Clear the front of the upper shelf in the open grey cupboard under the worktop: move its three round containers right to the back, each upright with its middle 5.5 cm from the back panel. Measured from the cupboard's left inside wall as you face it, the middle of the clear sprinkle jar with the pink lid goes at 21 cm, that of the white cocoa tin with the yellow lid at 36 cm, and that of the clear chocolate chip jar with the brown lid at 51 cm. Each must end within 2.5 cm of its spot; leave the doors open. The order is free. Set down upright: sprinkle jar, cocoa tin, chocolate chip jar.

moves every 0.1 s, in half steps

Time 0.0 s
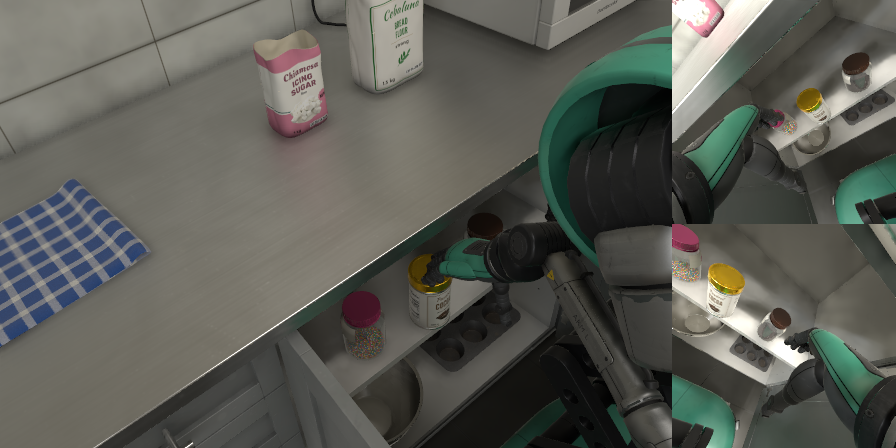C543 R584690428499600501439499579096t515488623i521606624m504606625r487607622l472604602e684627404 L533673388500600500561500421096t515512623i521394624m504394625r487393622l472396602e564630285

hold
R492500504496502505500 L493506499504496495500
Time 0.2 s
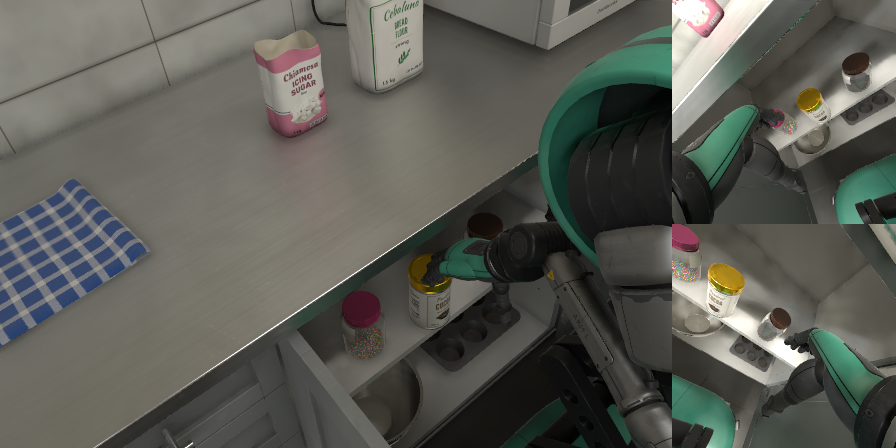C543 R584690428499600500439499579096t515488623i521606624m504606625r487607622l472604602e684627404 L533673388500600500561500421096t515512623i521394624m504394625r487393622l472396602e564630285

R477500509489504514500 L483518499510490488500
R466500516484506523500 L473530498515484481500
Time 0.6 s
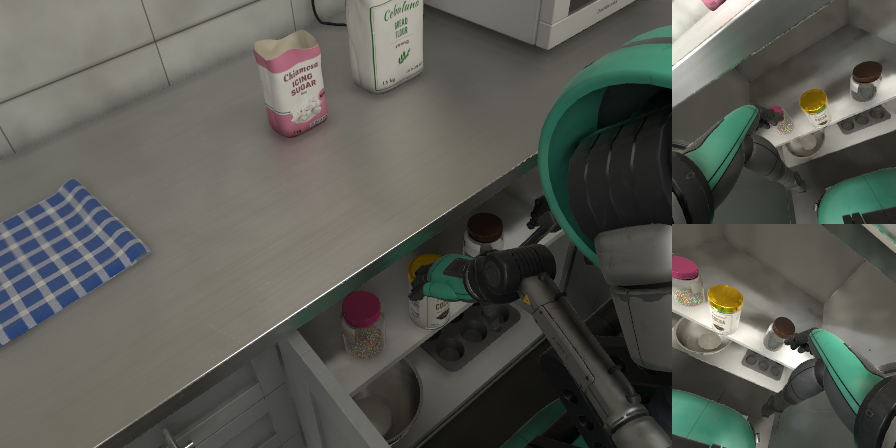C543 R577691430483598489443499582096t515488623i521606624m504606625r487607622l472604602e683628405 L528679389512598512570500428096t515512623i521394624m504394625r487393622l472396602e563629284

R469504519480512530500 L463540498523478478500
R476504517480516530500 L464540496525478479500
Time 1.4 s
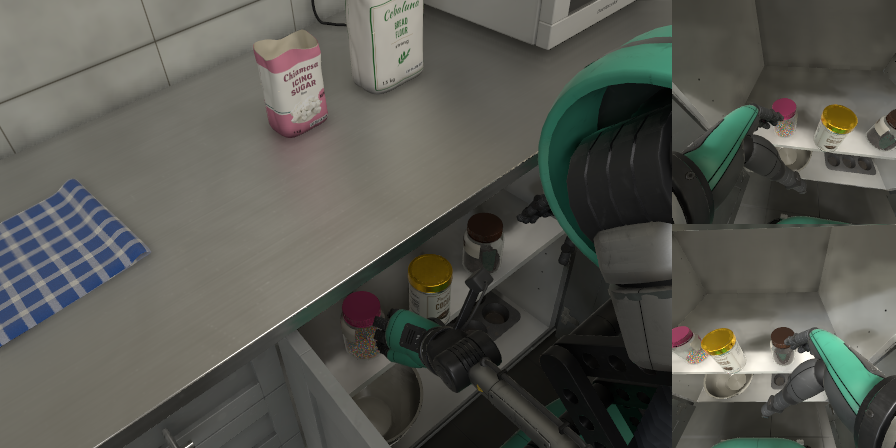C543 R573693435441578480467499594096t515488623i521606624m504606625r487607622l472604602e684628394 L514695390527581553589500454096t515512623i521394624m504394625r487393622l472396602e560628282

R526520506494526526500 L463542495529476487500
R524526512493526528500 L463542495529476487500
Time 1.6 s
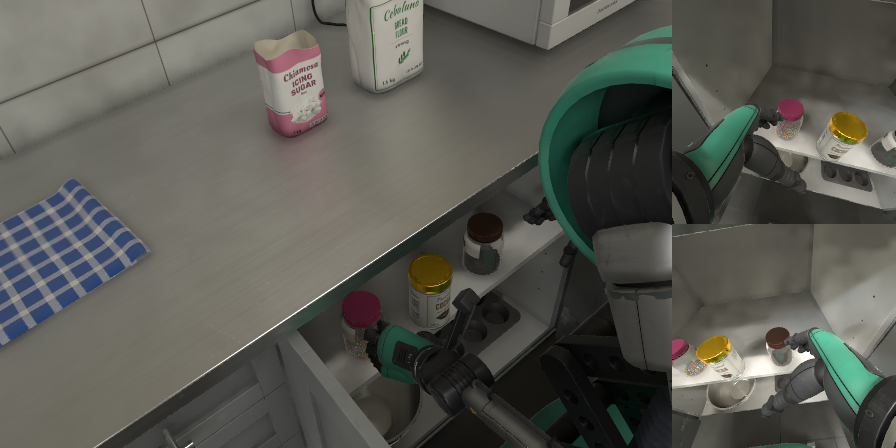C543 R575695436432572484476499597096t515488623i521606624m504606625r487607622l472604602e683628386 L510699390526573563592500461096t515512623i521394624m504394625r487393622l472396602e558629283

R522532518494526529500 L460542498529476490500
R514538527496524530500 L459542497530476491500
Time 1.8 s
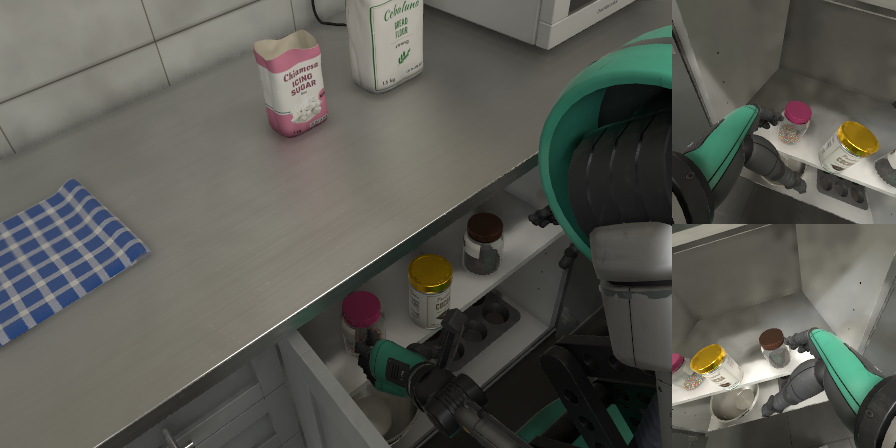C543 R577698438424564489484499599096t515488623i521606624m504606625r487607622l472604602e681629379 L506704390523565572595501469096t515512623i521394624m504394625r487393622l472396602e555630284

R510542532496524530500 L457542498532478490500
R505548538497522532500 L454542499532480493500
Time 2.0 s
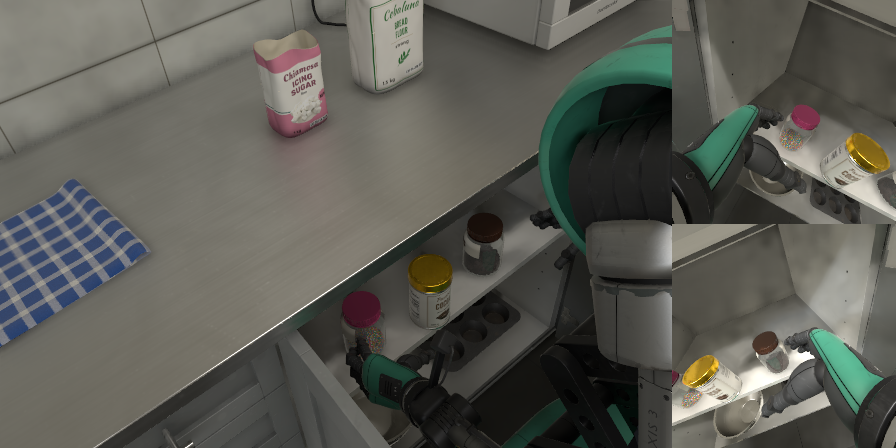C543 R577703441417555494492500600096t515488623i521606624m504606625r487607622l472604602e676631376 L502708390520556581597500476096t515512623i521394624m504394625r487393622l472396602e549632285

R501554543499520533500 L452542499534480494500
R496556549499518533500 L454542499532480495500
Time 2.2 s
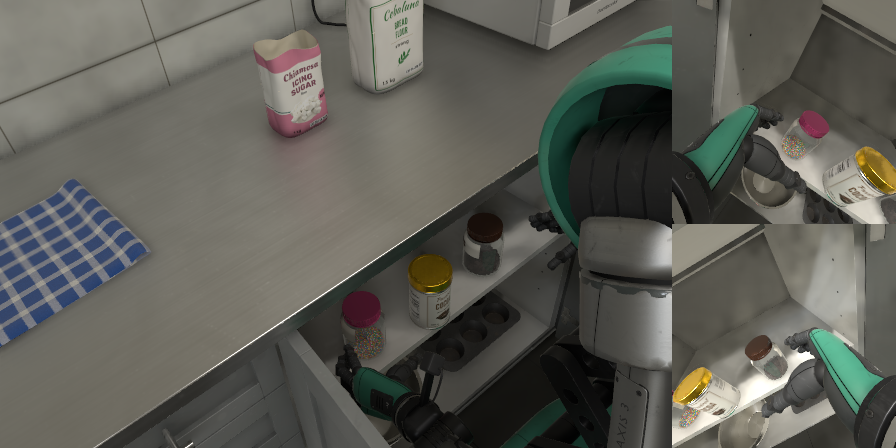C543 R577708446411545499499499600096t515488623i521606624m504606625r487607622l472604602e669635376 L497712390515545588599500483096t515512623i521394624m504394625r487393622l472396602e543634289

R495556550500516531500e422542534 L456540500532482495500
R492554548501514527500e423538543 L463534501528486497500
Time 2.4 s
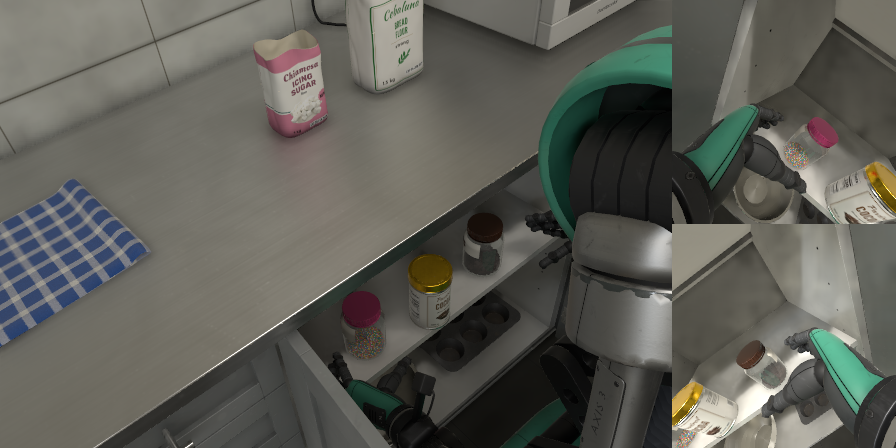C543 R576713452406534504504499600096t515488623i521606624m504606625r487607622l472604602e662639379 L492715390510535593599500489096t515512623i521394624m504394625r487393622l472396602e539637295

R491548539501512524500 L466530500523488498500
R494534529502508517500 L479522501514492499500
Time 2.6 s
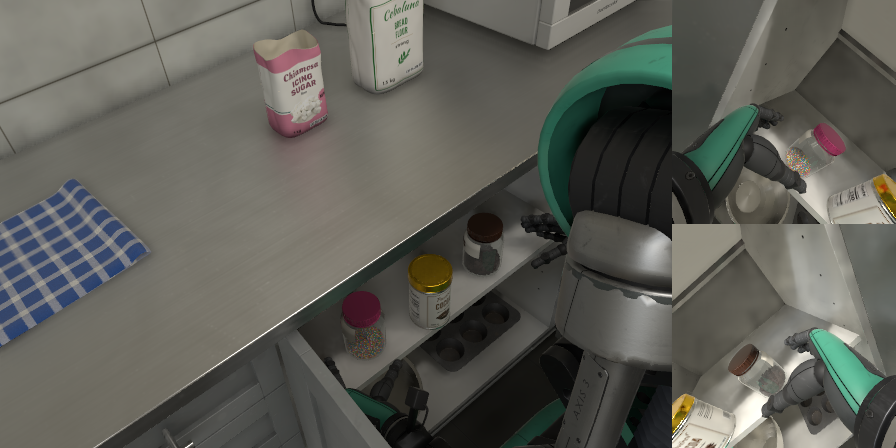C543 R575717455404526508508499600096t515488623i521606624m504606625r487607622l472604602e654643384 L488718391507528596600500493096t515512623i521394624m504394625r487393622l472396602e536639301

R499516514 L490508500508496499500
hold
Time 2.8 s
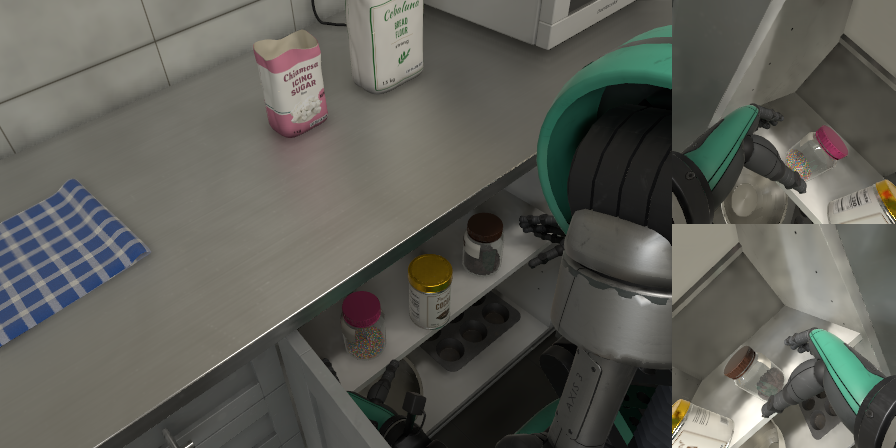C543 R574718457403525508508499600096t515488623i521606624m504606625r487607622l472604602e651644388 L488718391506525597600500494096t515512623i521394624m504394625r487393622l472396602e535640304

L501500498
hold
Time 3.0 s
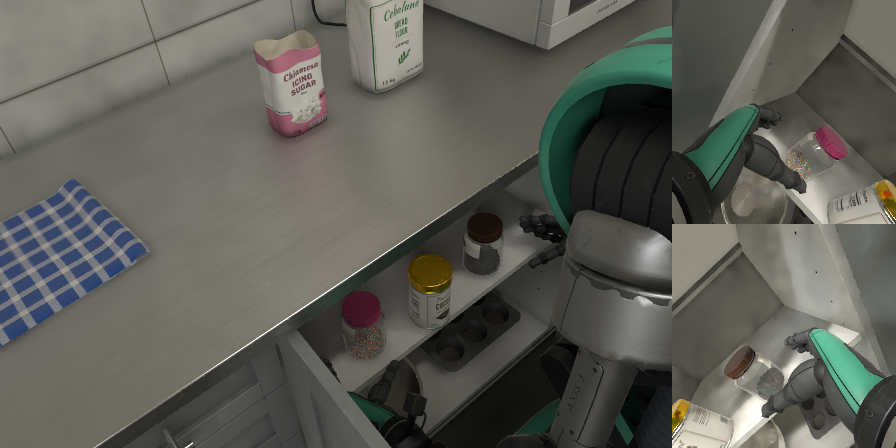C543 R575718457404525508509499600096t515488623i521606624m504606625r487607622l472604602e651644388 L488718391506526597600500494096t515512623i521394624m504394625r487393622l472396602e535640304

R494500501 L501500506
R476500504498498499500 L502500525
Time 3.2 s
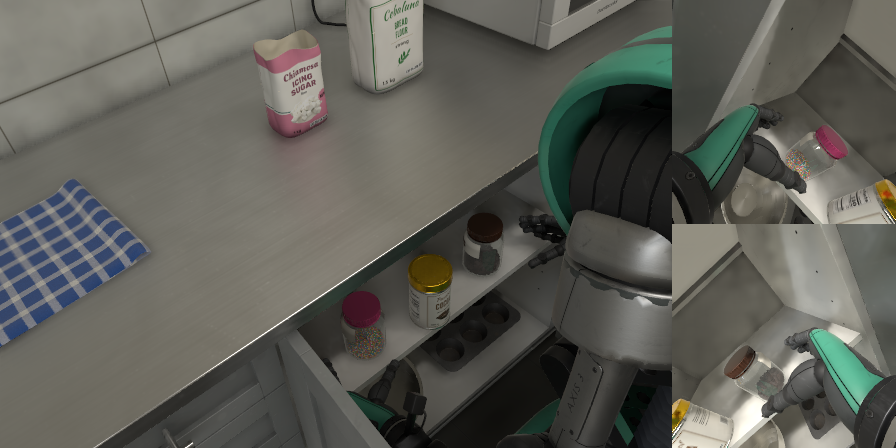C543 R574718457404525508508499600096t515488623i521606624m504606625r487607622l472604602e651644387 L488718391506526596600500494096t515512623i521394624m504394625r487393622l472396602e535640304

R455502507 L505502548498502499500
R439502512500496500500 L506502565
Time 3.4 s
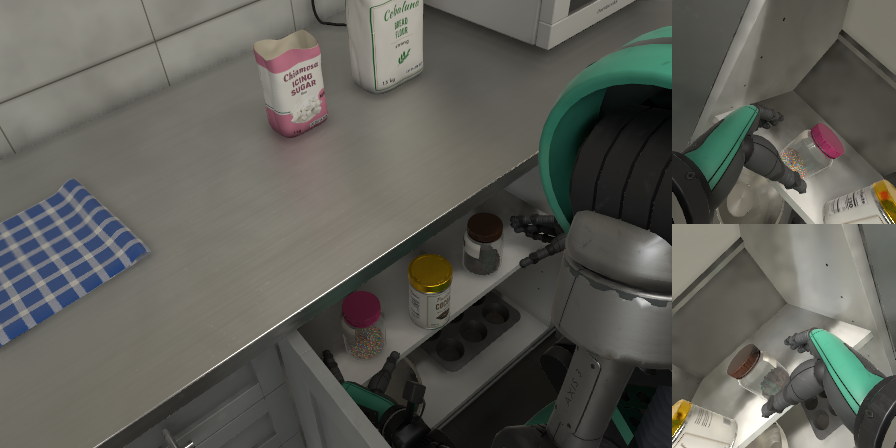C543 R569719457404525507508500600096t515488623i521606624m504606625r487607622l472604602e648645389 L488719397507526596600500493096t515512623i521394624m504394625r487393622l472396602e535641307

R434502511500496500500 L508502569500504500500
R437500510500496500500 L508502566
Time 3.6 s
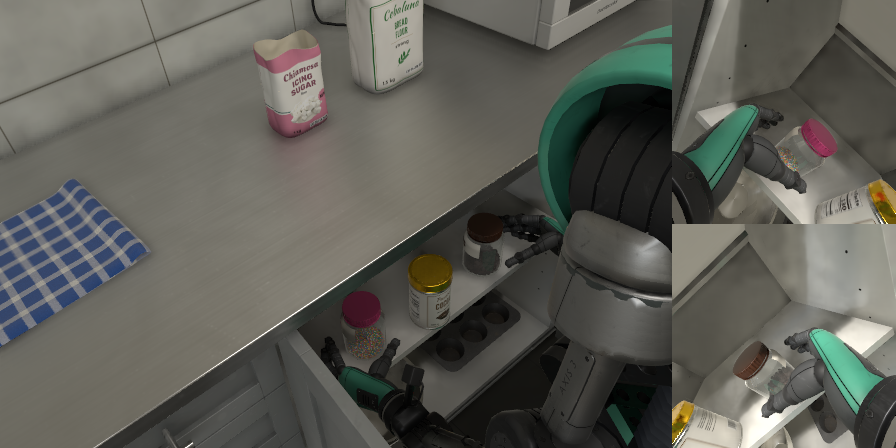C543 R562719458403525506506500600096t515488623i521606624m504606625r487607622l472604602e644645391 L489719404508526596600500492096t515512623i521394624m504394625r487393622l472396602e535643312

R445500507498496499500 L506500559
R456500506 L505500548
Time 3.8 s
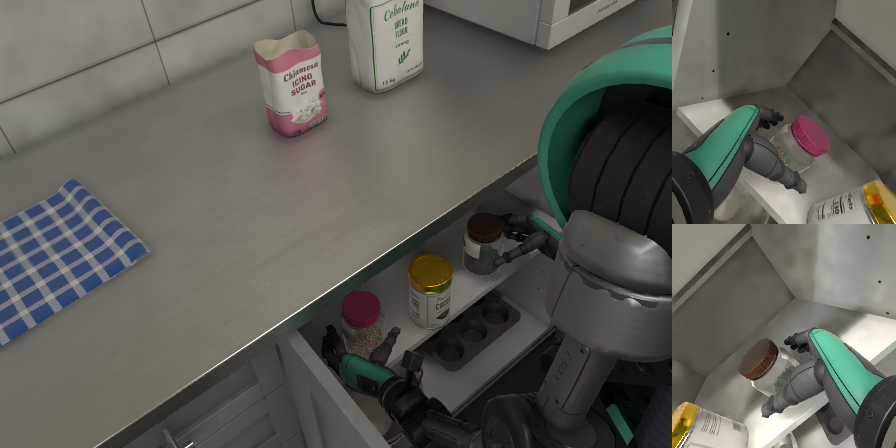C543 R556719459403525504505500600096t515488623i521606624m504606625r487607622l472604602e640646393 L490719410508526596600500492096t515512623i521394624m504394625r487393622l472396602e535644316

R466500503 L502500535
R482500500 L502500520498502499500
